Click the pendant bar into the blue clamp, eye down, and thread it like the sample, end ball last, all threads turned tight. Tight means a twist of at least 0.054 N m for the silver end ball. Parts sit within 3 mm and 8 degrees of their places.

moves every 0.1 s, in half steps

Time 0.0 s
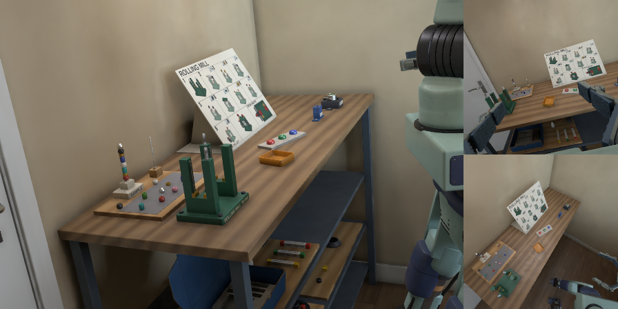C519 R597572578408512537538504593138e637479541

hold
Re504500492
Re513500479
Re520500472
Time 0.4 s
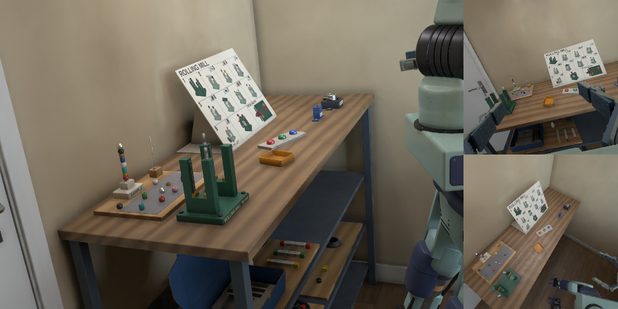C519 R597572578408512537538504593138e638479539

Re520500469
Re520500469
Re519502471
Re519502471
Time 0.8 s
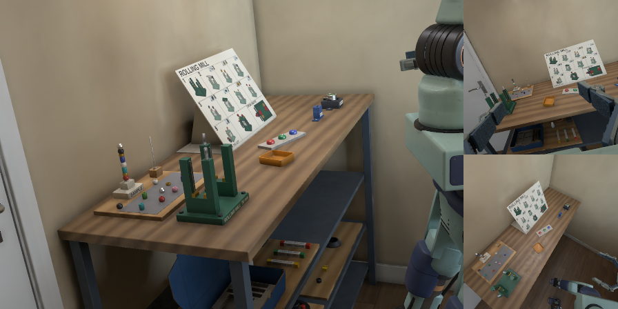C519 R597572578408512537538504593138e642480533

Re519504468
R497500502500500500460e514502474
R477496516497498499460
R451490531493496497460
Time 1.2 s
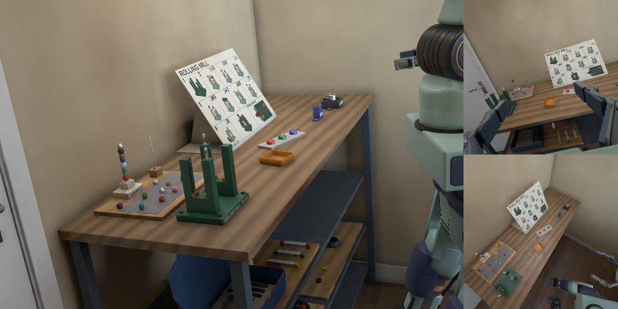C519 R593572580407513536536505593122e644480529

R426484545491494497460
R412480549489494498460
R407482548486494497460
R399482544485492496460
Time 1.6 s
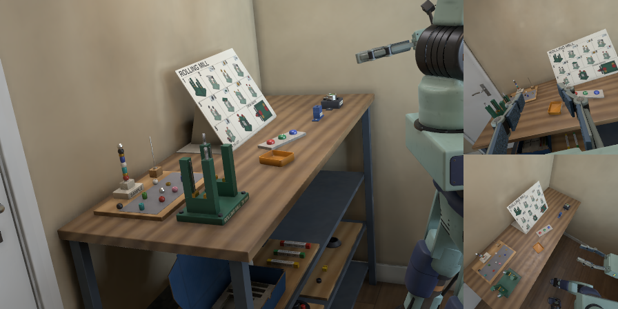C519 R574568590406519529531513594064e632475534

R397484533487492494460e443482505
R394486525487492492473e443484497
R394486514489492491500e441484491
R390488504491492489500e441486487
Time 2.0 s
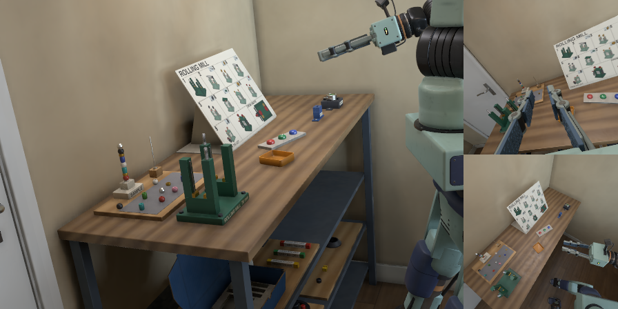C519 R551565595406528519525520595030e619472534

R392490493492494491500e444486482
R392490483493494490500e446488476
R393490473492492488500
R397492465494492487500
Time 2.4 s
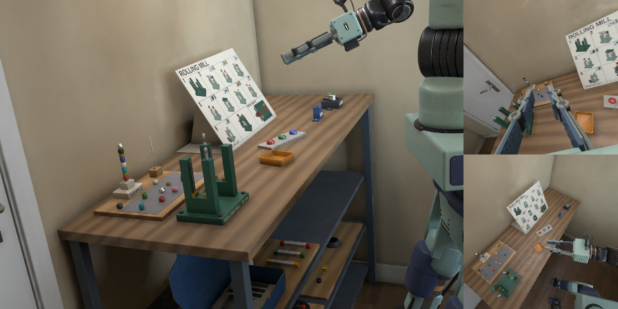C519 R528563590408537511521524595030e608469529

R401492456497494488500
R405492448498494489500
R407492440498492487500
R412492434498492487500
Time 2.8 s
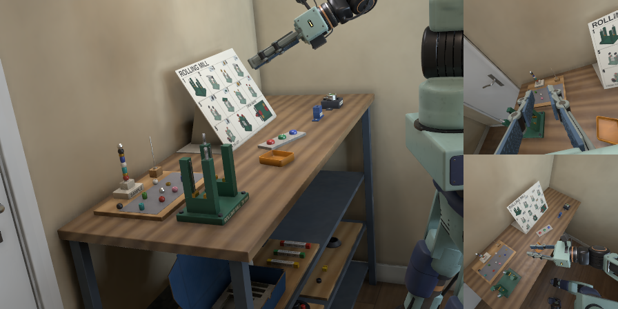C519 R507562579412546505518524595030e598468520

R419492426499492488500
R426490422502492489500e465504430
R430490414504492488500e463508416
R437492410504492488500e471514414
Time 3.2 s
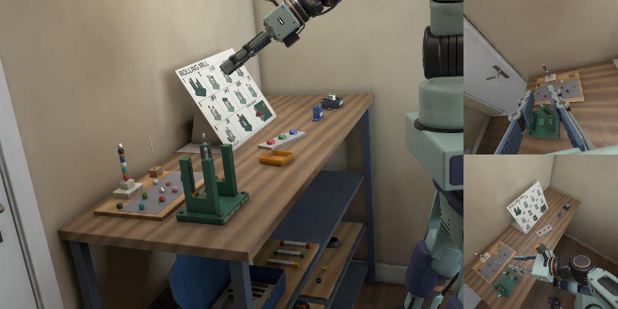C519 R491560561416555501515521597030e590469504

R445490407504492488500e480518412
R453488404504492488500e486524408
R459486400505490489500e493530403
R465484398508490490500e498540396
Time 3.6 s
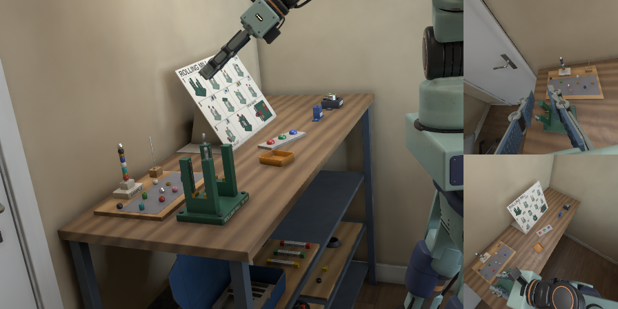C519 R481557540422562499511516598030e587474483

R474484397509490489500e510544400
R483484391509490489500e523544408
R489482394510492493500e534544417
R494480394510492493500e540548423
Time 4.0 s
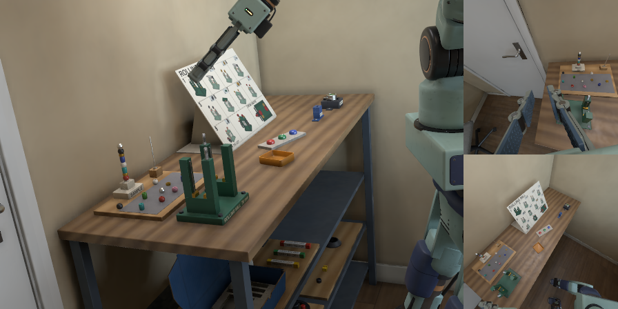C519 R477553516427568499505507600030e591485461

R499480395508492494500e542548433
R503482400507492496500e541548443
R502484417505494497500e534538458
R501486437505496497500e524528472
